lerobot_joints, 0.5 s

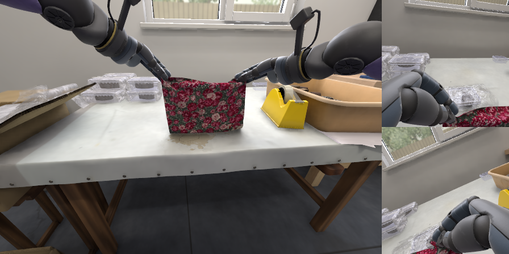R joints 57 49 -52 108 25 -41 116, 645 -186 927, 43 78 -45, 87 -49 -1, 0, tips 18 40 106, 26 42 107, 7 42 107. L joints 113 27 -115 93 49 -29 122, 650 24 939, 10 -68 -72, -99 -13 -1, 0, tips 16 -37 107, 26 -41 107, 7 -41 107. Torso joints 246. Head -6 27. Camera 263 -9 989, 88 -9 -47, -10 -100 0
{"right_j1.pos": 57.2, "right_j2.pos": 48.9, "right_j3.pos": -52.1, "right_j4.pos": 108.3, "right_j5.pos": 24.6, "right_j6.pos": -41.4, "right_j7.pos": 116.2, "right_grip.pos": 0, "right_thumb_x.pos": 17.8, "right_thumb_y.pos": 40.1, "right_thumb_z.pos": 105.6, "right_index_x.pos": 26.3, "right_index_y.pos": 41.7, "right_index_z.pos": 107.4, "right_middle_x.pos": 7.2, "right_middle_y.pos": 41.7, "right_middle_z.pos": 107.4, "left_j1.pos": 113.3, "left_j2.pos": 26.8, "left_j3.pos": -115.1, "left_j4.pos": 93.2, "left_j5.pos": 48.7, "left_j6.pos": -28.7, "left_j7.pos": 122.4, "left_grip.pos": 0, "left_thumb_x.pos": 16.1, "left_thumb_y.pos": -36.6, "left_thumb_z.pos": 106.6, "left_index_x.pos": 26.3, "left_index_y.pos": -41.4, "left_index_z.pos": 107.3, "left_middle_x.pos": 7.2, "left_middle_y.pos": -41.5, "left_middle_z.pos": 107.3, "t1.pos": 246.0, "pan.pos": -5.6, "tilt.pos": 27.5}

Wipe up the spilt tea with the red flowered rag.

{"right_j1.pos": 45.7, "right_j2.pos": 52.1, "right_j3.pos": -49.6, "right_j4.pos": 116.1, "right_j5.pos": 13.9, "right_j6.pos": -40.5, "right_j7.pos": 122.9, "right_grip.pos": 0, "right_thumb_x.pos": 21.8, "right_thumb_y.pos": 72.4, "right_thumb_z.pos": 86.2, "right_index_x.pos": 26.3, "right_index_y.pos": 18.5, "right_index_z.pos": 90.9, "right_middle_x.pos": 7.2, "right_middle_y.pos": 27.6, "right_middle_z.pos": 98.9, "left_j1.pos": 105.4, "left_j2.pos": 31.5, "left_j3.pos": -111.7, "left_j4.pos": 105.0, "left_j5.pos": 31.5, "left_j6.pos": -37.0, "left_j7.pos": 133.1, "left_grip.pos": 0, "left_thumb_x.pos": 22.1, "left_thumb_y.pos": -73.7, "left_thumb_z.pos": 86.2, "left_index_x.pos": 26.3, "left_index_y.pos": -18.1, "left_index_z.pos": 91.0, "left_middle_x.pos": 7.2, "left_middle_y.pos": -27.1, "left_middle_z.pos": 99.0, "t1.pos": 245.6, "pan.pos": -5.6, "tilt.pos": 27.5}
